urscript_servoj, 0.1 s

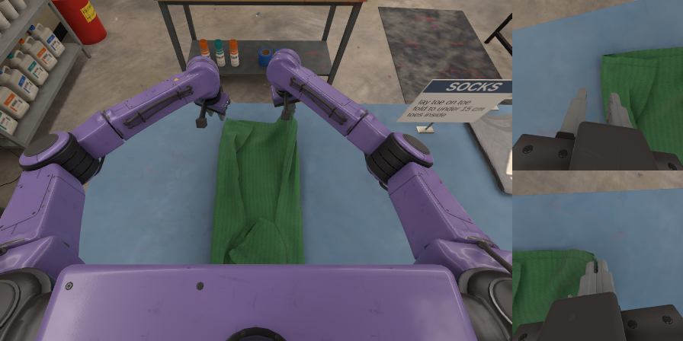R joints 65 13 114 63 -103 -113 75, 646 -117 954, 25 -23 -94, 6 -97 25, 3. L joints 69 30 104 82 -94 -95 57, 620 130 957, 30 1 -95, -36 -92 -12, 30. Torso joints 840. Base. Head 0 63. Camera 113 1 1535, 45 0 -89, 0 -100 0
servoj([1.1321, 0.2235, 1.9889, 1.1029, -1.7892, -1.9735, 1.3031]) # right
rq_move(246) # right
servoj([1.2003, 0.5209, 1.8112, 1.4275, -1.6329, -1.6554, 0.9971]) # left
rq_move(174) # left
set_torso([0.840])
set_base([0.000, 0.000, 0.0000])
set_head([0.0005, 1.0996])

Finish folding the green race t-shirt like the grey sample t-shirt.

servoj([1.1287, 0.1690, 1.9636, 1.0376, -1.8240, -1.9259, 1.2938]) # right
rq_move(255) # right
servoj([1.2035, 0.5334, 1.8142, 1.4360, -1.6180, -1.6738, 0.9770]) # left
set_base([0.000, 0.000, 0.0001])
